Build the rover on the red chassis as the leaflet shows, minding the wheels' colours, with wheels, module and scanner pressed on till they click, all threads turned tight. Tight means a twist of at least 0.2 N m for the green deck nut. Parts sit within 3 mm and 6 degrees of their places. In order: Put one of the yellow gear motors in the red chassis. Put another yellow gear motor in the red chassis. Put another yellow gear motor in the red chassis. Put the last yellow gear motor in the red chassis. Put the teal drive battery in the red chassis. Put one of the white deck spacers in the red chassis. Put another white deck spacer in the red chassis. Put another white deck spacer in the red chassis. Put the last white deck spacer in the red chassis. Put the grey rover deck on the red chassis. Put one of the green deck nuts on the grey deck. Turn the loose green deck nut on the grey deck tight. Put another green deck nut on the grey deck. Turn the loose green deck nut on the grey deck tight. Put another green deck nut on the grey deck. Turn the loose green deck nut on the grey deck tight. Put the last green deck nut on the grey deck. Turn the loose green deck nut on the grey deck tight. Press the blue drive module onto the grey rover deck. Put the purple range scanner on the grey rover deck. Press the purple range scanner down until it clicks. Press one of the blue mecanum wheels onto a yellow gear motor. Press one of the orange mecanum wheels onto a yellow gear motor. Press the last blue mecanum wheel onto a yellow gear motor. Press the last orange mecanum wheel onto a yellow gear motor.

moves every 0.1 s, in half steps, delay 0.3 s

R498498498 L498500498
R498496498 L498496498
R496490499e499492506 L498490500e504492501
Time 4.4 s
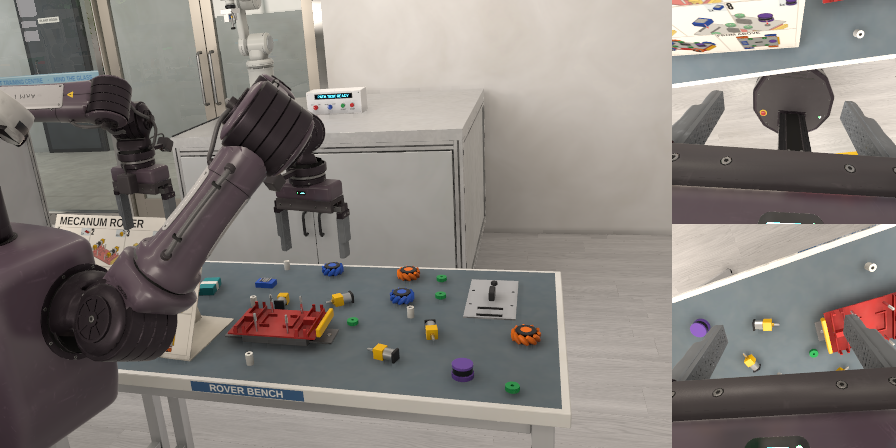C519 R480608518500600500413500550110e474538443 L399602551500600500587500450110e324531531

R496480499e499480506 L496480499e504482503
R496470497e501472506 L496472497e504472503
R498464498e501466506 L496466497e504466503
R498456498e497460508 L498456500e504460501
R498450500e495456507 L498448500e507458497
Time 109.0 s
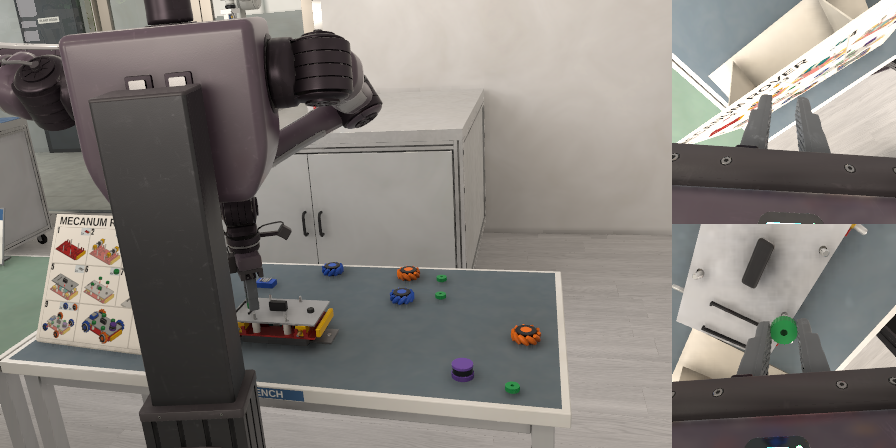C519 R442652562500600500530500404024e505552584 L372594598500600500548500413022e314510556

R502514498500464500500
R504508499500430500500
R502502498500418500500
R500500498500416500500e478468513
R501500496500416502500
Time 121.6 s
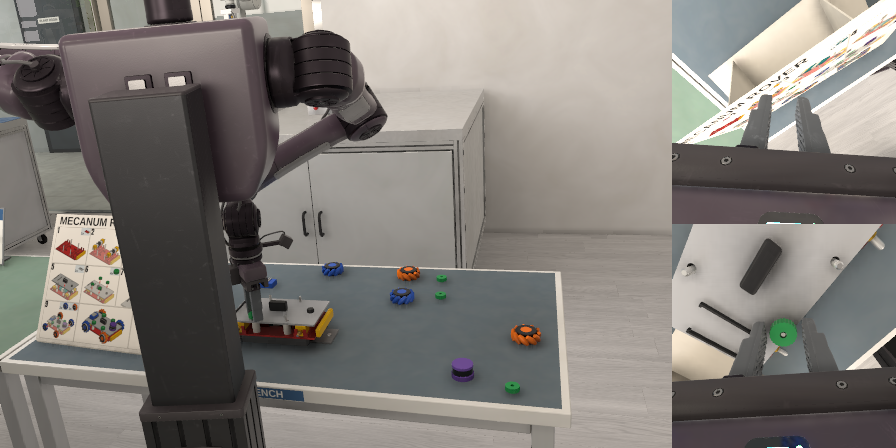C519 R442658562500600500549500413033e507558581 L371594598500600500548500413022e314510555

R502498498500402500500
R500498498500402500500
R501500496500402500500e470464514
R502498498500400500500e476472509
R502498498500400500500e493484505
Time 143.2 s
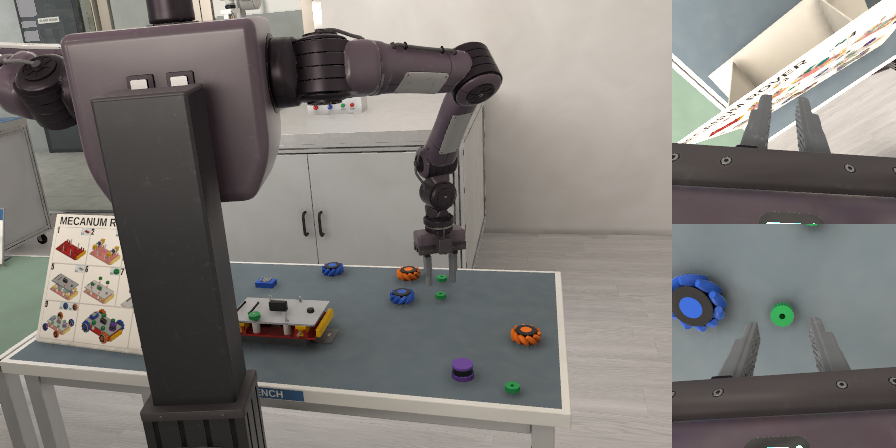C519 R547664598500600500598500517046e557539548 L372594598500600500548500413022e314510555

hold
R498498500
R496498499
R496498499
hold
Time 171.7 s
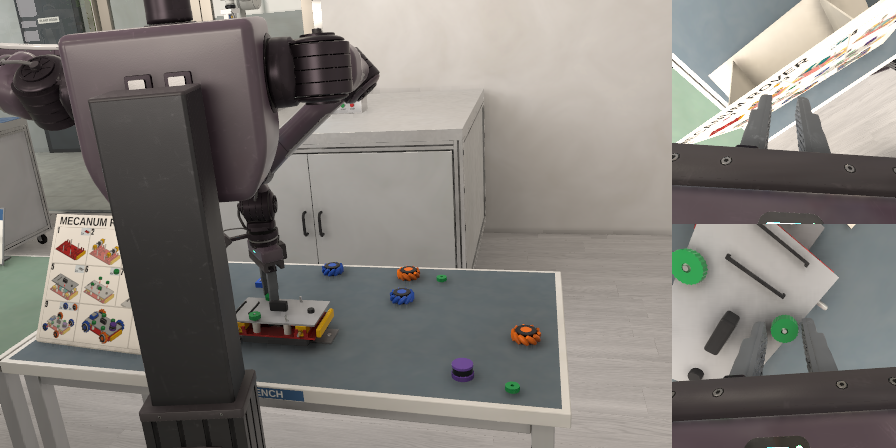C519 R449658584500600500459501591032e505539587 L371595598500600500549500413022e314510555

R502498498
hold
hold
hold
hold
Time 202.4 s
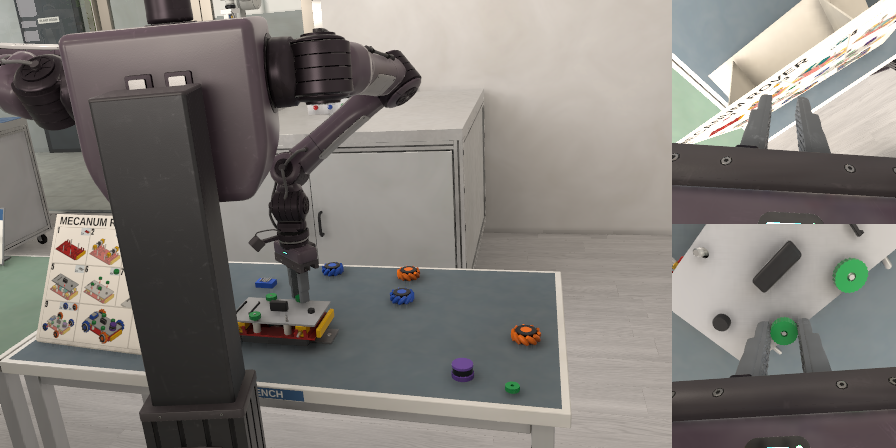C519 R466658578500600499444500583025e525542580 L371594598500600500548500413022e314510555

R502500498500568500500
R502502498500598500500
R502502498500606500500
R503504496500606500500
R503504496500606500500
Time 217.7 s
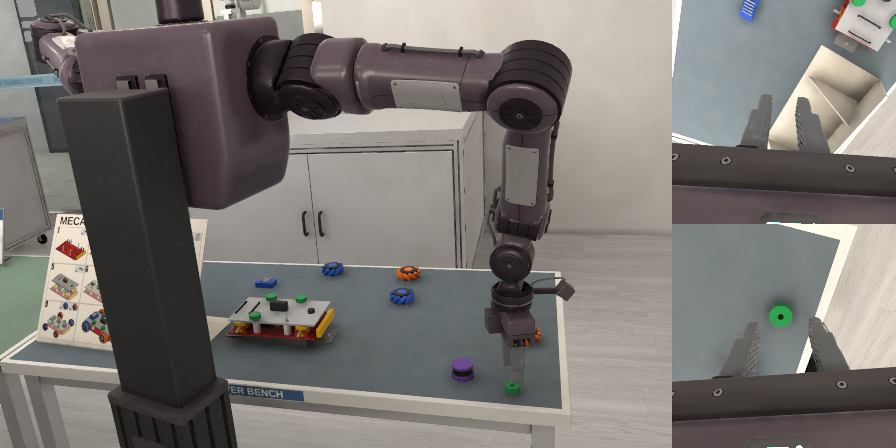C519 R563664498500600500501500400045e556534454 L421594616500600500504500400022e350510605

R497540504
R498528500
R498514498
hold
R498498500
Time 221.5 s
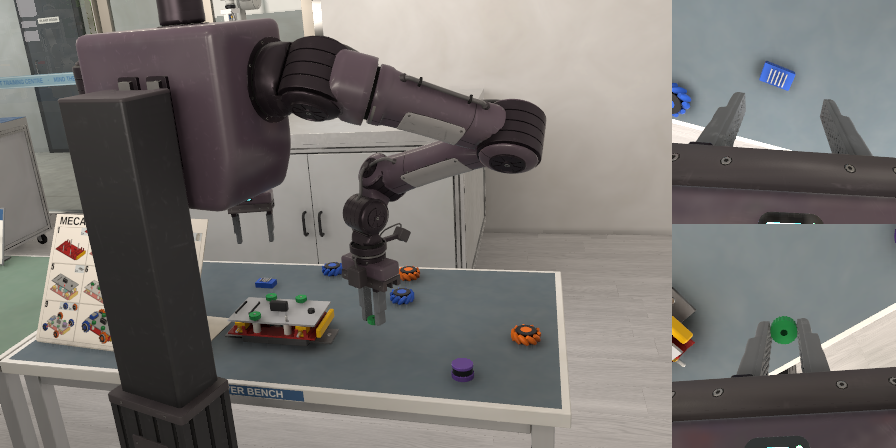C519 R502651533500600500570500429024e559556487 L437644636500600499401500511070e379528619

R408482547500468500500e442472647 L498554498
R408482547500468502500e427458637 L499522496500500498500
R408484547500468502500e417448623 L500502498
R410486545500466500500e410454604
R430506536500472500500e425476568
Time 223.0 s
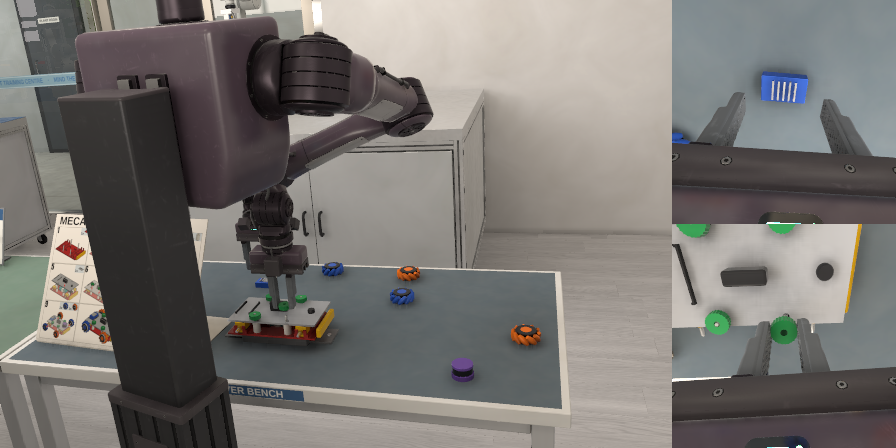C519 R459652557500600500597500475024e526552549 L438663639500600500406500534070e388541619

hold
hold
R501508496
R503516496500494500500
R503514496500462500500
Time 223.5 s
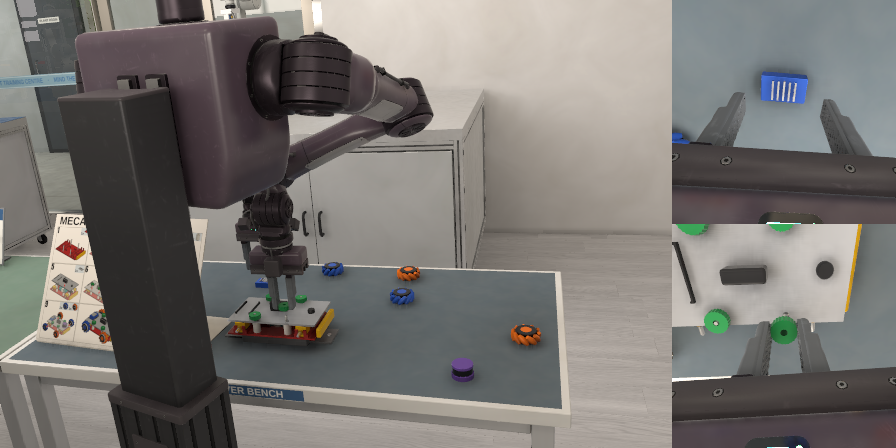C519 R459652556500600500597500475024e526552549 L438663639500600500406500534070e388541619

R502508498500430500500
R500502500502418500500
R498500498500416500500
R499500496500416500500
R501500494500416500500
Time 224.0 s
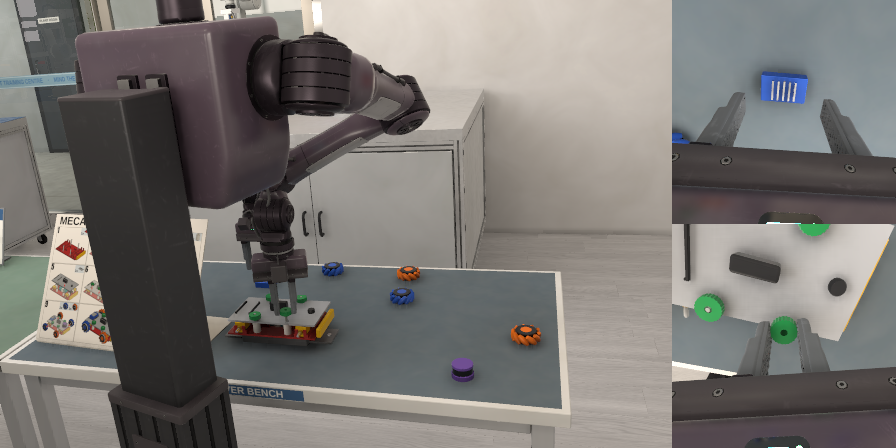C519 R459655556500600500599500511024e524551550 L438663639500600500406500534070e388541619

R503502494500414500500e483464518
R503502496500414500500
R500502498500416500500e486474512
R500502498500422500500e493494503
R500502498500452500500
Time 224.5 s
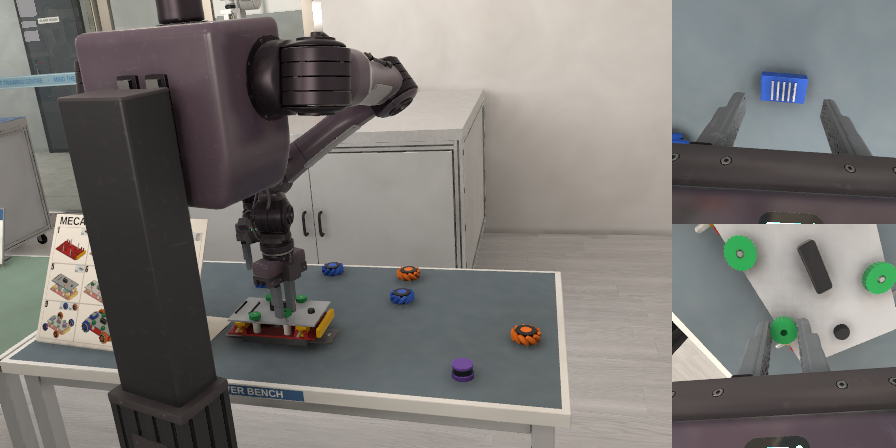C519 R459656556500600500559500581024e519543555 L438663639500600500406500534070e388541619

R500500498
hold
hold
R500506498
R500512498500506500500
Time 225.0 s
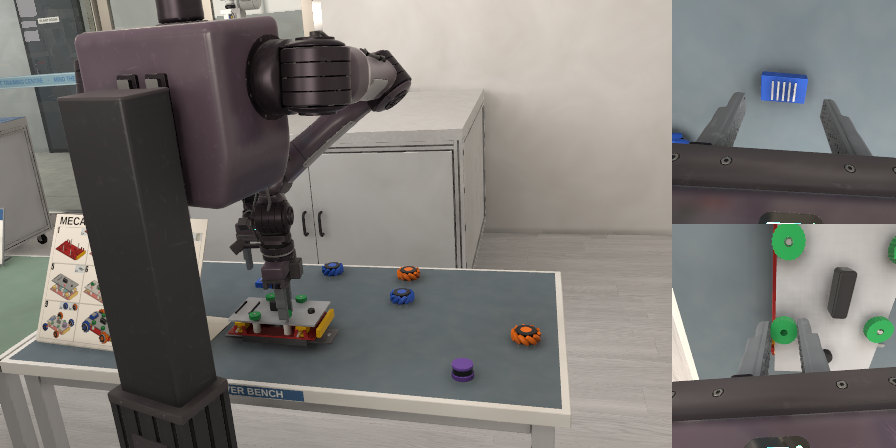C519 R459656556500600500517500599024e517540557 L439663639500600500406500534070e388541619

R500508498502540500500
R500502498502580500500
R500502498502598500500
R500502498502600500500
R500504498502600500500
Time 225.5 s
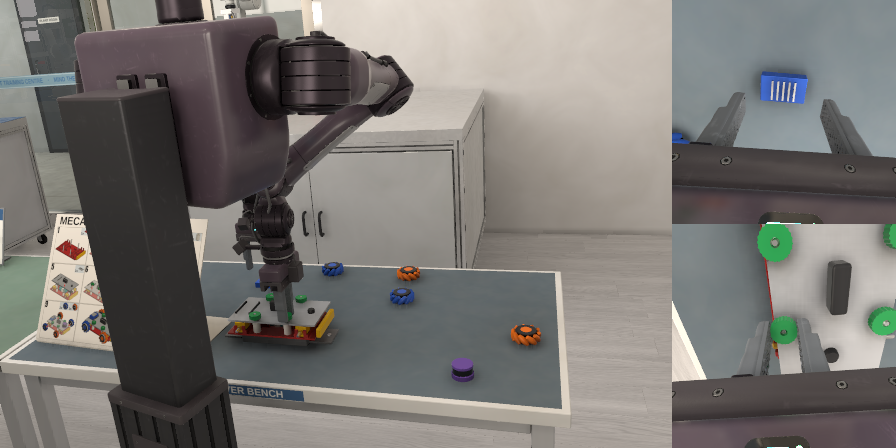C519 R459658556500600500538500593024e518542556 L438663639500600500406500534070e388541619

R500504498502600500500
R500504498500600500500
R500504498500600500500
R500504498500600500500
R500504498500600500500
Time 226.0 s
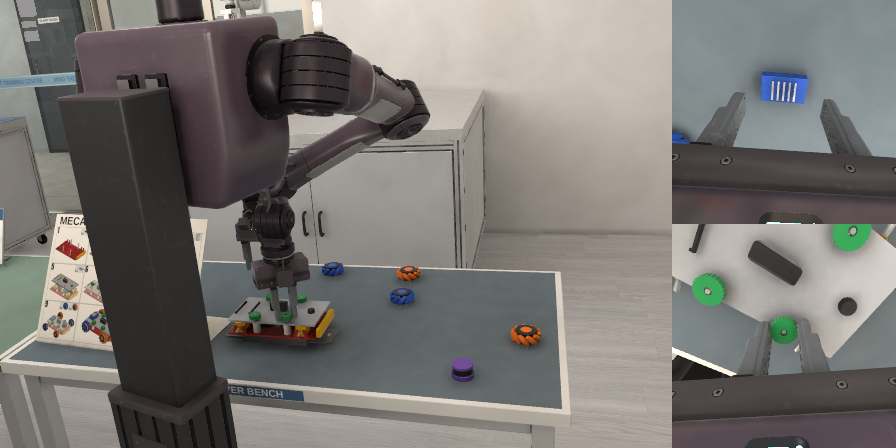C519 R459658556500600500597500523024e524553550 L438663639500600500406500534070e388541619

R500504498500600498500e505530481
R500504498500600500500
R500504498500600500500
R500504498500600500500e499512492
R500502498500602500500e501504496
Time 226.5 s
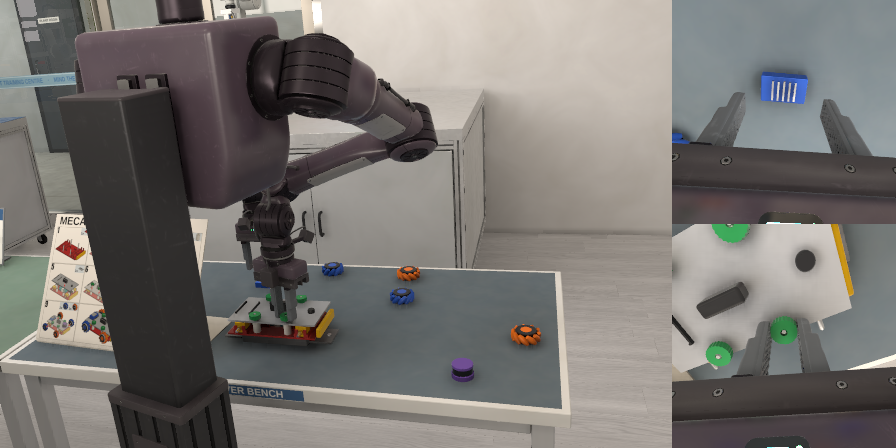C519 R459658556500600500575500434024e527563543 L438663639500600500406500534070e388541619

R500502498500600500500e500500500
R500502498500600500500e500500500
R500502498500600500500e500498502
R500502498500600500500e500502498
R500502498500600500500e500502498
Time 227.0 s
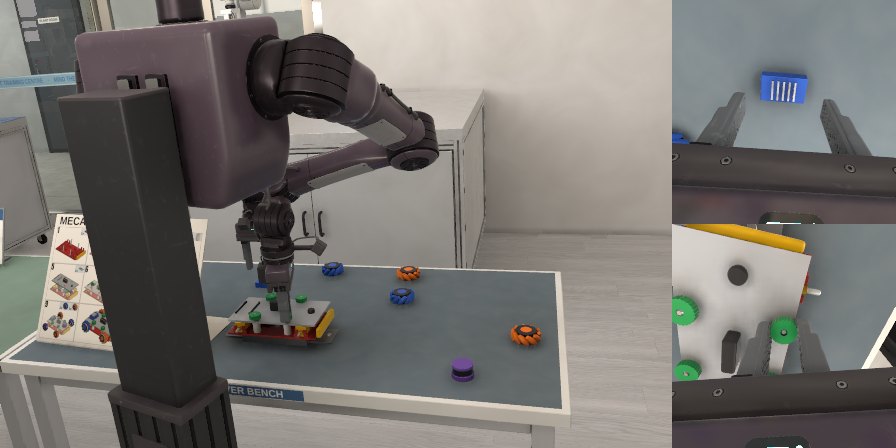C519 R459658556500600500489500401024e528566540 L438663639500600500406500534070e388541619

R500502498500600500500e502496502
R501502496500594500500e502498502
R501502496500558500500
R501502496500520500500
hold
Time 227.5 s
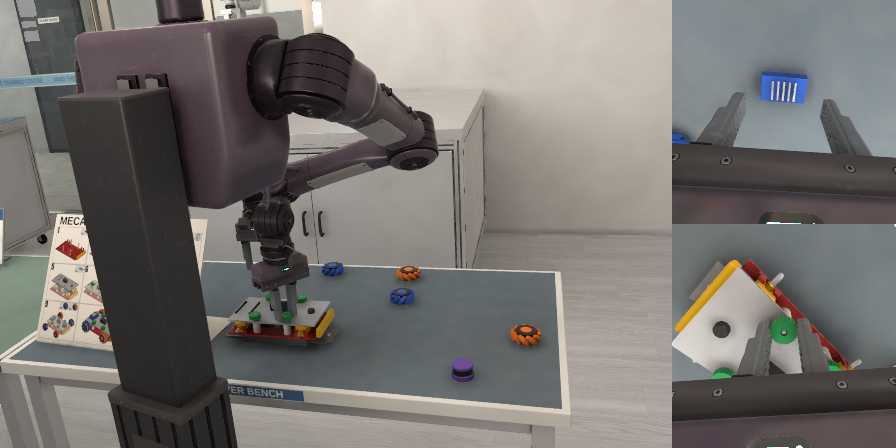C519 R459658556500600500413500451024e527566541 L438663639500600500406500534070e388541619

hold
R500502498500500500510
R500502498500500500509
hold
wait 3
R503500496500492500500
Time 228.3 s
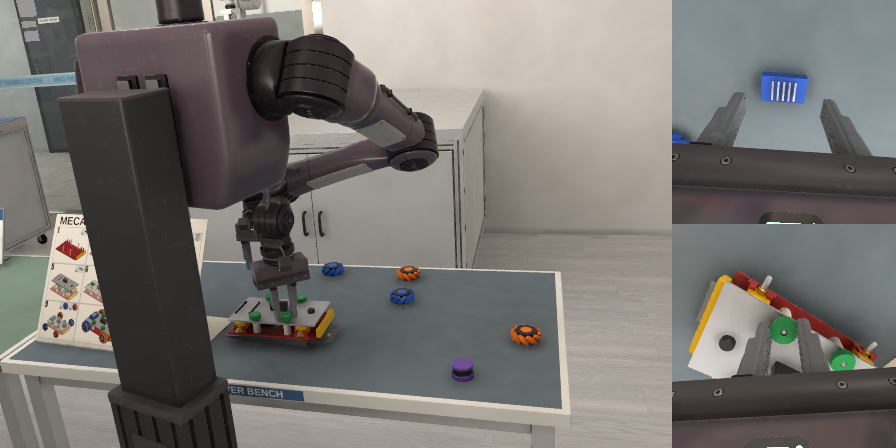C519 R459658556500600500406500466024e527566540 L438663639500600500406500534070e388541619

R503498496500456500500
R500498498500418500500e497470522
R498498498500402500500
R500498498500400500500
R501498496500398500500e492466523
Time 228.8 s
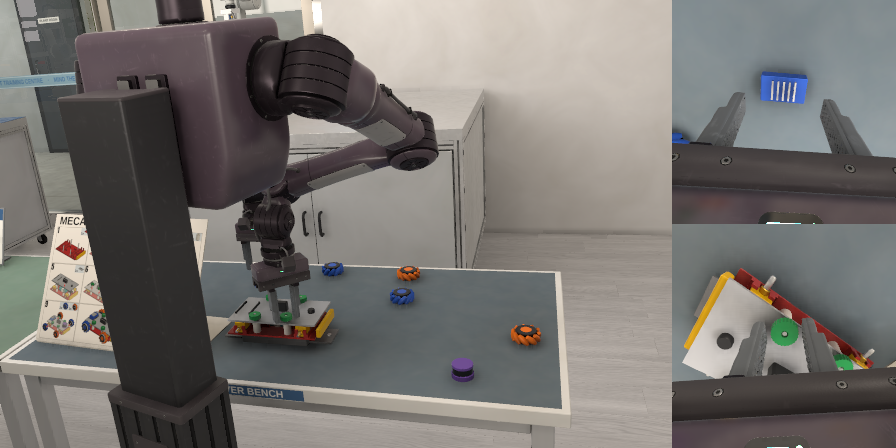C519 R459658556500600500412500453033e527565541 L438663639500600500406500534070e388541619

R501496496500398500500
R500498498500400500500
R500498498500400500500e486460524
R500498498500398500500
R500500498500398500500
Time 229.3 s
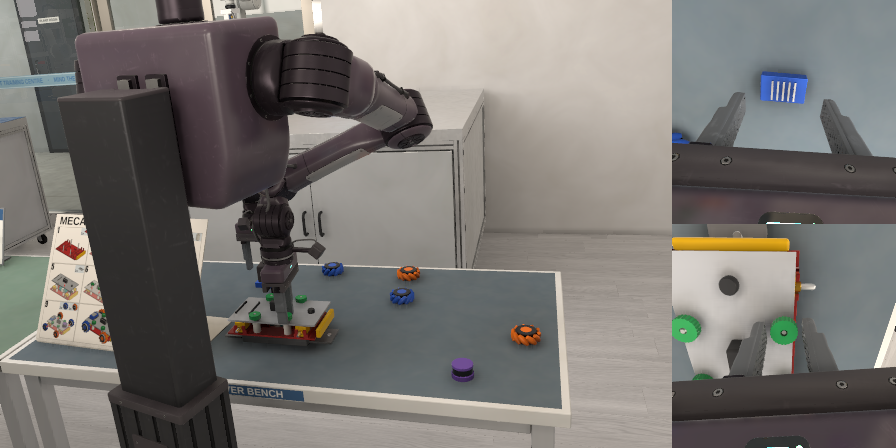C519 R459658556500600500489500401033e525556548 L438663639500600500406500534070e388541619

R501500496500398500500e476460523
R501498496500398500500
R500498498500398500500e493480509
R502498498500400500500e500492502
R503500496500400500500e500494502
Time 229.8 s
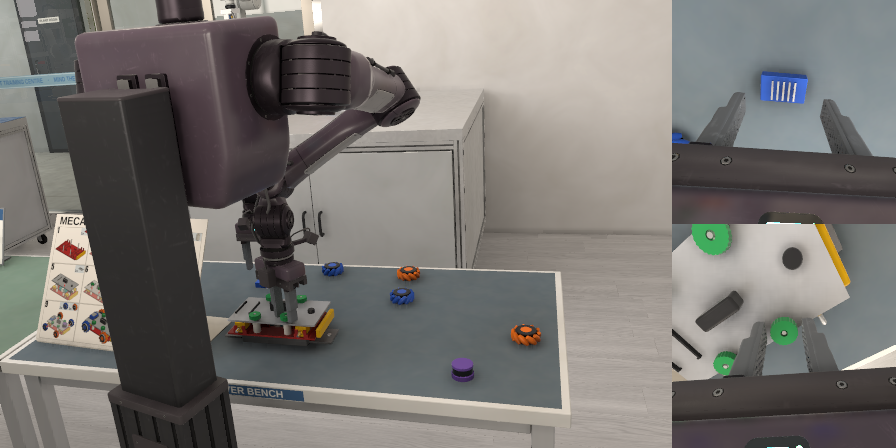C519 R459658556500600500576500435033e519546554 L438663639500600500406500534070e388541619

R500500498500400500500e506500499
R498498498500398500500e507504497
R500498498500398500500e502496500
R500500498500400500500e504496501
R500500498500398500500e502502498
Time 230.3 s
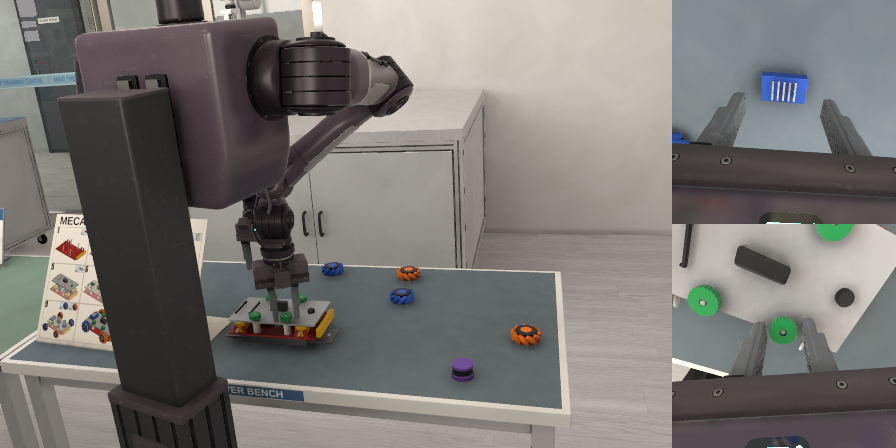C519 R459658556500600500596500527033e517543556 L439663639500600500406500534070e388541619

R501498496500398500500e502496500
R501498496500398500500e500498500
R500500498500398500500e502502498
R500500498500398500500e502498500
R500500498500400500500e500500500
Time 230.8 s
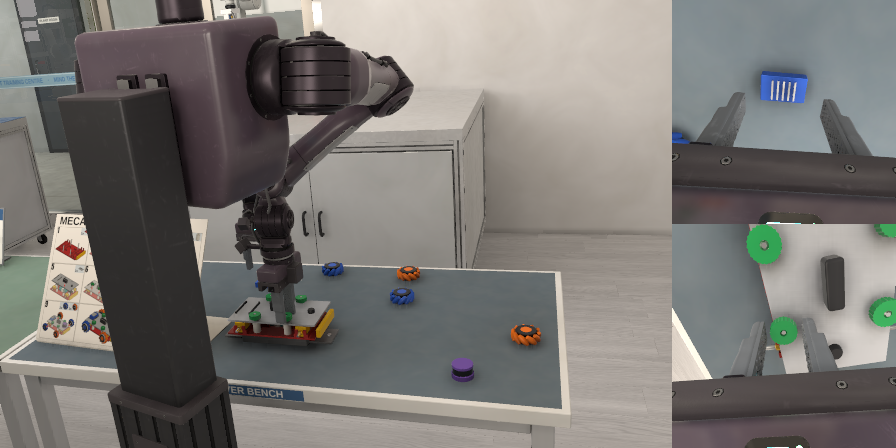C519 R459658556500600500531500595033e517542556 L438663639500600500406500533070e388541619

R500498498500406500500
R500498498500442500500
R500498498500482500500
hold
hold
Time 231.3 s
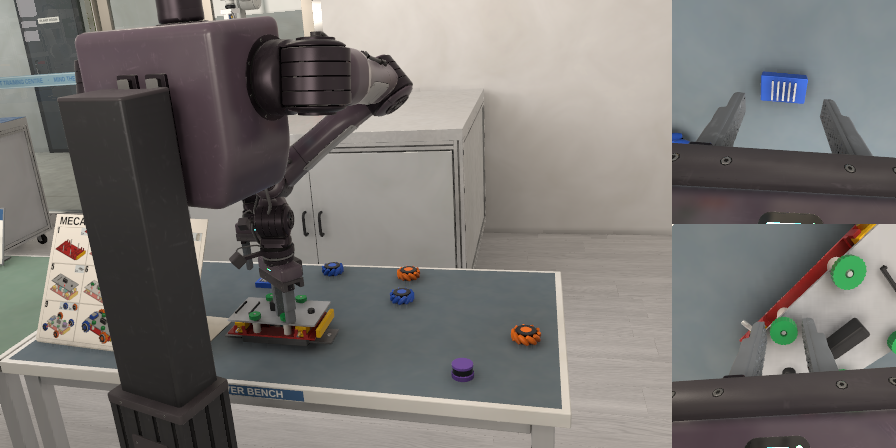C519 R459658556500600500440500580033e516541557 L439663639500600500406500534070e388541619

hold
hold
R501500496
hold
hold
hold
R502500498500500500467
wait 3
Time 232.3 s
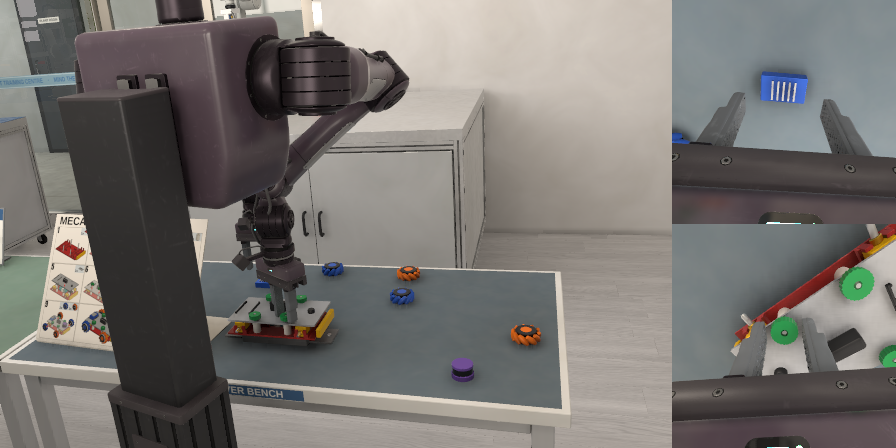C519 R459658556500600500433500575033e516540557 L438663639500600500406500534070e388541619

R501498496
hold
R501498496500522500500
R501500496500564500500
R501500496500592500500
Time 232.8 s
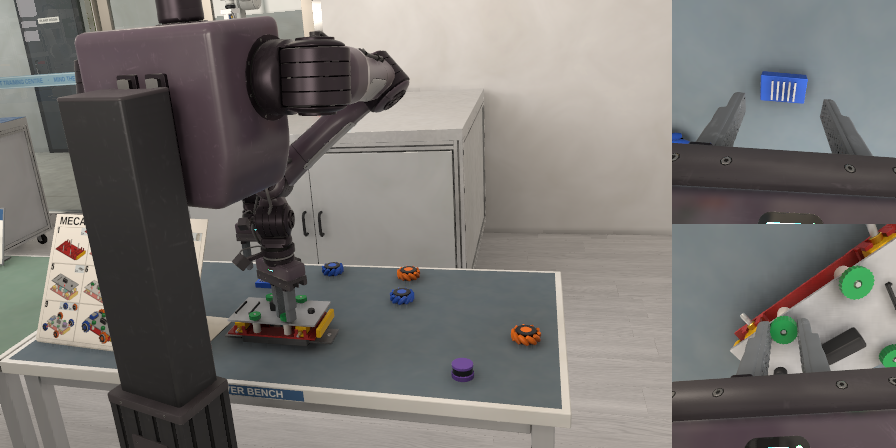C519 R459658556500600500434500575024e516540557 L438663639500600500406500534070e388541619

R501502496500600500500
R501502496500602500500
R500504498500602500500
R500504498500602500500
R500504498500602500500
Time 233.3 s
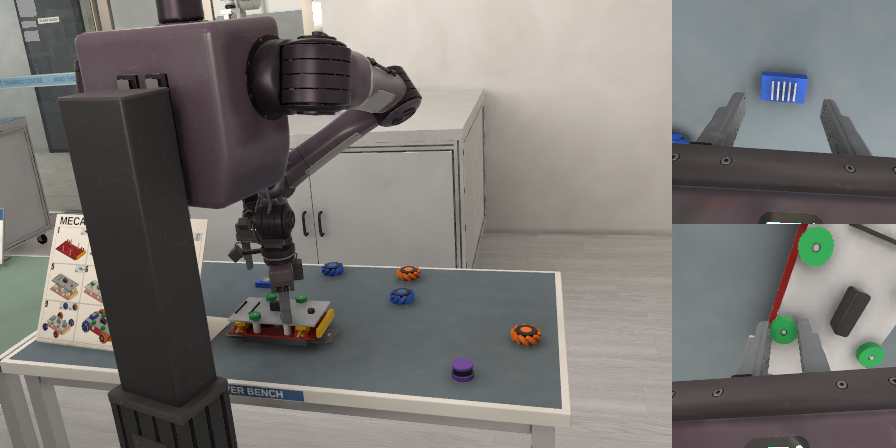C519 R459658556500600500499500600024e521547553 L439663639500600500406500534070e388541619

R500504498500600500500
R500504498500600500500
R500504498500602500500
R502504498500602500500
R502504498500602500500
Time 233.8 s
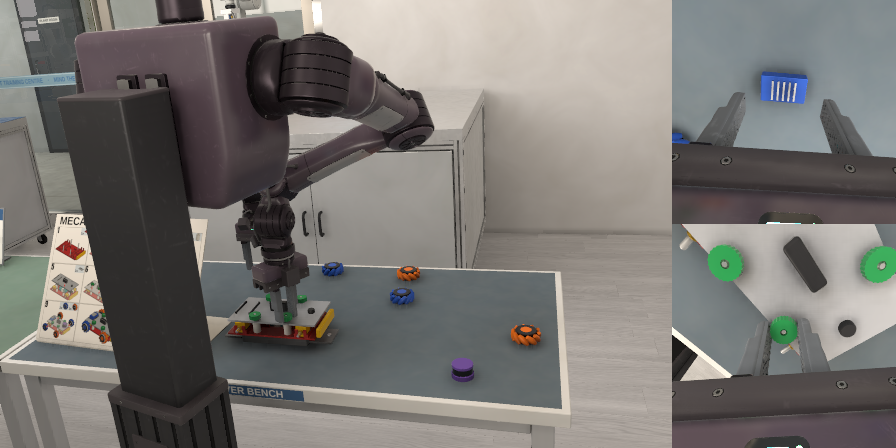C519 R459658556500600500582500557024e526557547 L438663639500600500406500534070e388541619

R502504498500602500500
R502504498500602500500e501512492
R502504498500602500500e497498504
R502504498500602500500e500500500
R502504498500602500500e500496502
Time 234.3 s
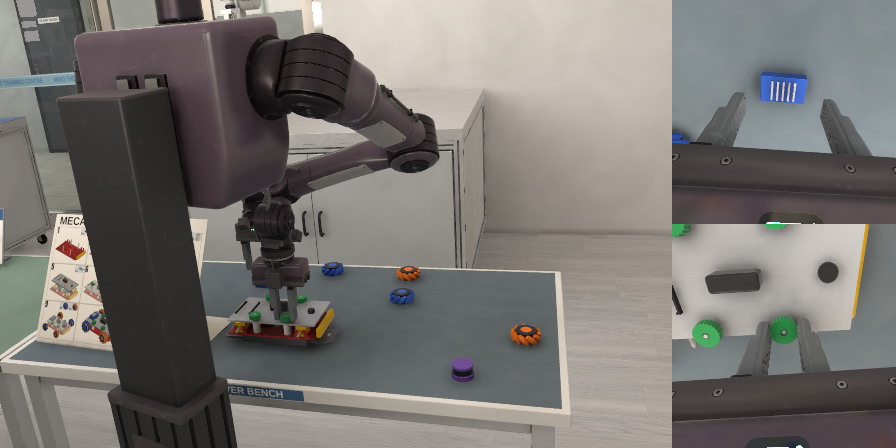C519 R459658556500600500593500463024e528567539 L438663639500600500406500534070e388541619

R504504499500602500500e500502498
R504504499500602500500e500502498
R504504499500602498500e500502498
R505504497500602498500e498498502
R505504497500602500500e501504496
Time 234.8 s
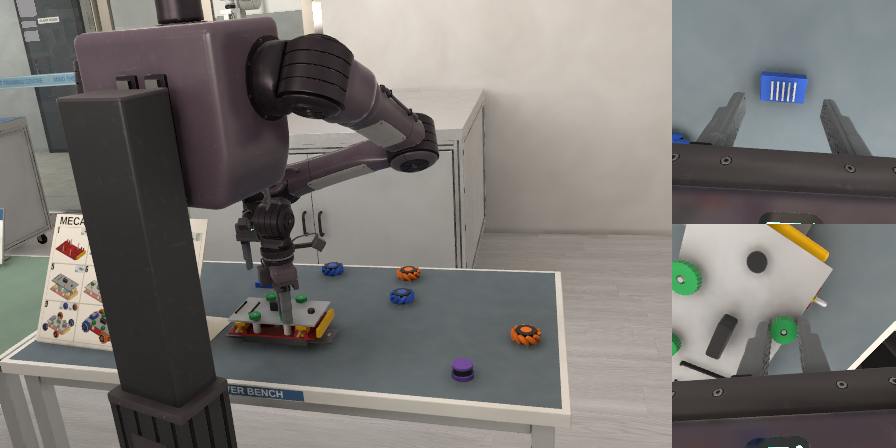C519 R459658556500600500521500402024e528567540 L438663639500600500406500534070e388541619

R505504497500602500500e500500500
R503504496500602500500e500498502
R503504496500602500500e500500500
R503504496500578500500
R503504496498536500500
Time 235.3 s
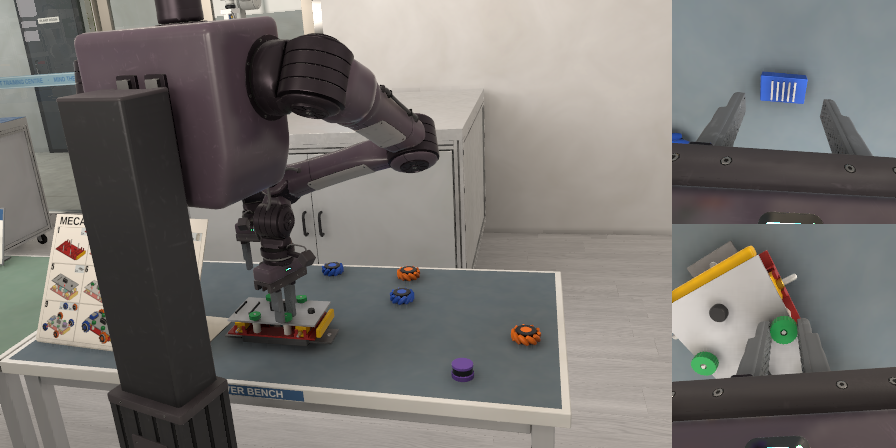C519 R459658556500600500430500428024e528567539 L438663639500600500406500534070e388541619

hold
R503504496500500500500
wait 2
R503504496500498500510
R503504496500498500508
hold
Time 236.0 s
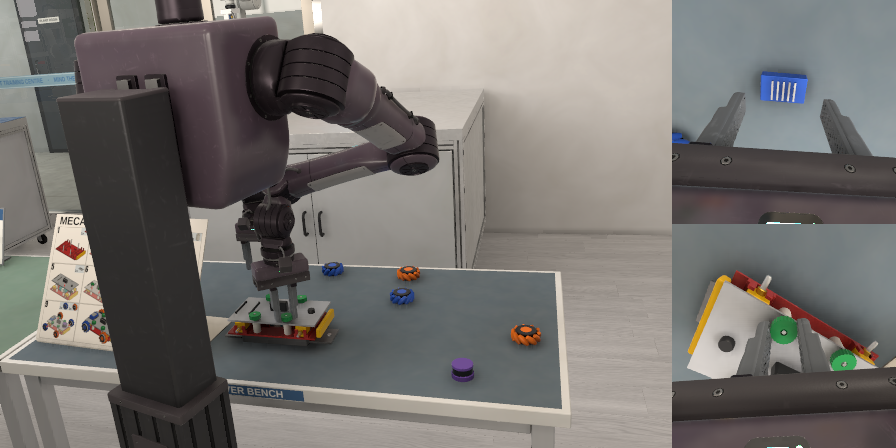C519 R459658556500600500406500467024e528568539 L438663639500600500406500534070e388541619

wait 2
R501498496
R499496496500476500500
R498496498500434500500
R500498498500408500500e496466526
R502496498500400500500
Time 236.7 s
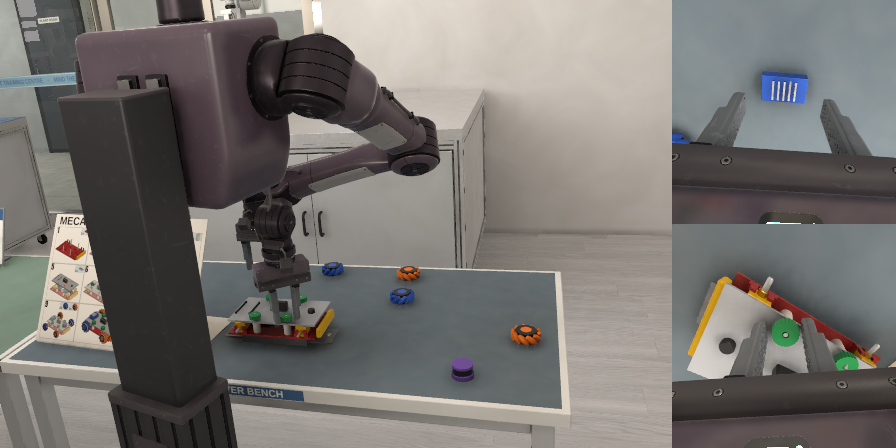C519 R459659556500600500406500466032e528568539 L439663639500600500406500534070e388541619

R500496498500398500500
R500496498500398500500e494464525
R500496498500398500500
R500498498500398500500
R500500498500400502500e489462523
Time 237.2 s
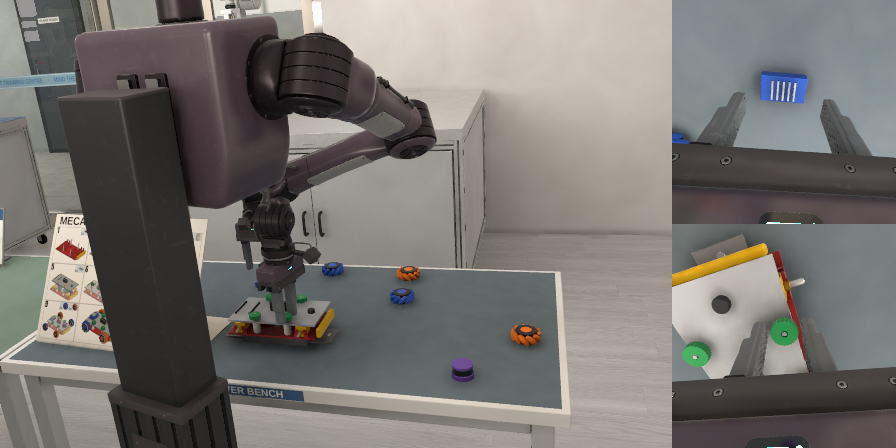C519 R459658556500600499460500408032e526561545 L438663639500600500406500534070e388541619

R500500498500400502500
R500498498502398500500
R501498496502398500500e478458523
R501498496500400500500
R500498498500398500500e482470515
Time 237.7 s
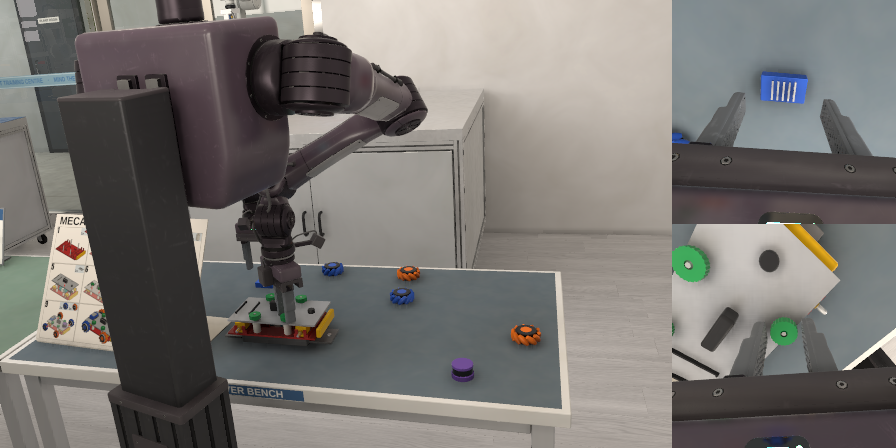C519 R459658556500600499554500416032e523550551 L438663639500600500406500534070e388541619

R500500498500398500500e493490505
R501500496500400500500e502502498
R500498498500400500500e502498500
R502498498500398500500e500498500
R500500498500398500500e502502498
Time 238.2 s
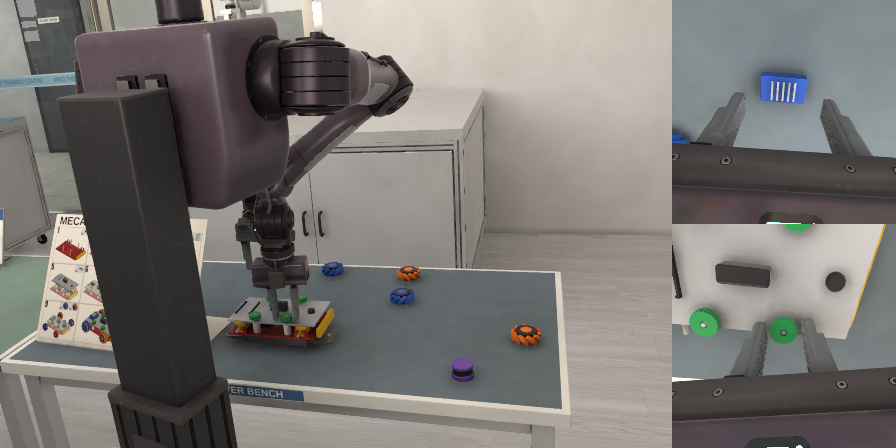C519 R459658556500600500600500499032e517542556 L438663639500600500406500534070e388541619

R500500498500398500500e507504497
R501498496500398500500e500494502
R501498496500398500500e500494502
R500500498500400500500e507504497
R500500498500400500500e502498500
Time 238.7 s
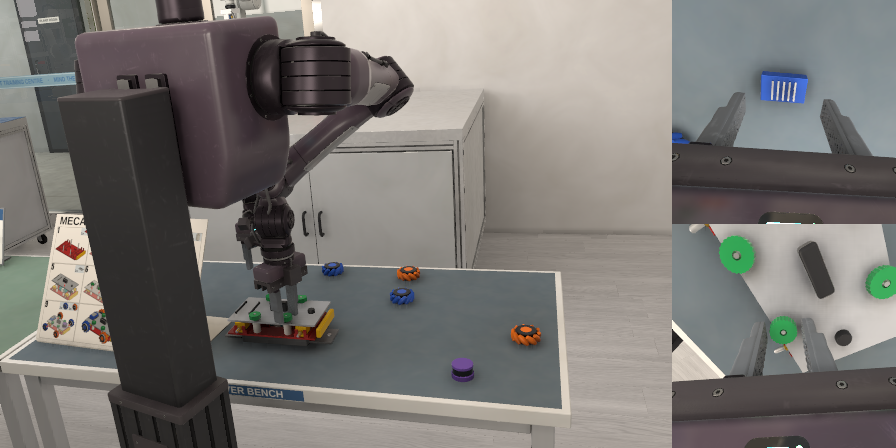C519 R459658556500600500557500582032e518543556 L438663639500600500406500534070e388541619

R500498498500398500500e500494502
R500498498500398500500
R500500498500422500500
R501500496500464500500
hold
